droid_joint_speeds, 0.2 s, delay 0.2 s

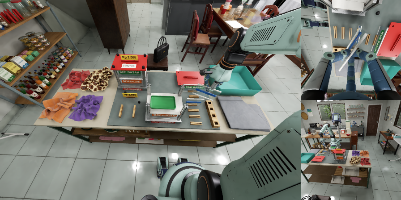R joints 13 7 104 3 61 10, 416 -92 1080, 0 1 -100, 91 -41 -1, 0, tips 0 -9 146, 6 4 144, -5 4 145. Torso joints 270. Base. Camera 43 213 1507, 55 3 -84, 5 -100 0

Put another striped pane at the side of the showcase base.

[-0.36, -0.18, -0.16, -0.04, 0.34, 1.10, 0.89, 0.000, 0.000, 0.000, 0.000, 0.000, 0.000, 0.000, 0.000, 0.000, 0.000, 0.000, 0.000, 0.00]
